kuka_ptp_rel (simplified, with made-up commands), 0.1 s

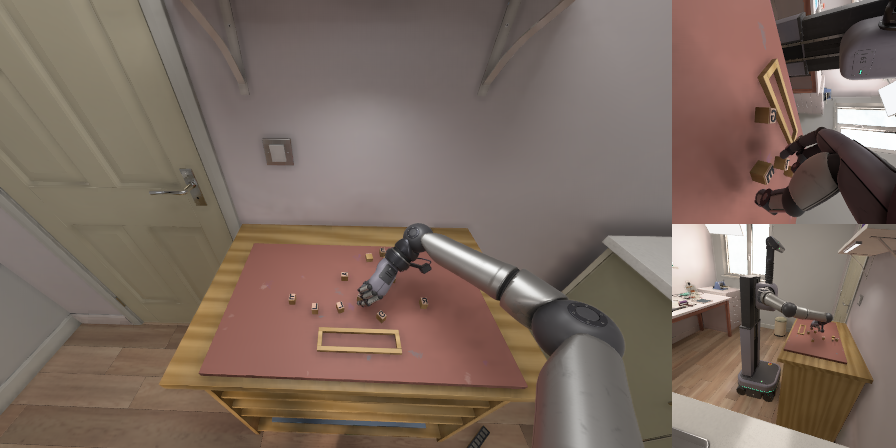R joints 85 44 83 78 -41 -79 -143, 491 -76 903, 23 51 -82, -91 42 0, 30, tips 13 10 104, 13 69 105, 5 37 62, -8 34 55. Torso joints 758. Base. Head 0 40. Camera 136 -2 1441, 76 0 -64, 0 -100 0

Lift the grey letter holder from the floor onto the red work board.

PTP_REL {A1 0.99, A2 -1.53, A3 0.04, A4 -0.82, A5 -1.40, A6 -1.92, A7 3.22}
GRIP(39.2)
SET_torso({t1 0.8})
